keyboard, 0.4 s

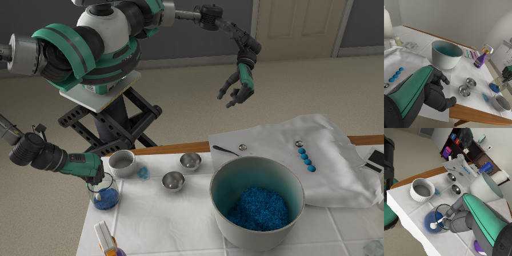R -311 666 545, 3 100 3, 93 -4 35, 0, tips 16 39 124, 17 50 125, 6 45 63, -10 43 56, -22 42 51. L 82 578 795, -71 61 -36, -46 -1 89, 22, tips 15 -21 124, 15 -73 126, 7 -43 74, -10 -40 66, -22 -39 60. Camera 763, -3 66 75, 100 5 0

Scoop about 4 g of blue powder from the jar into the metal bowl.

R> d14 f3 w4 i1 l4
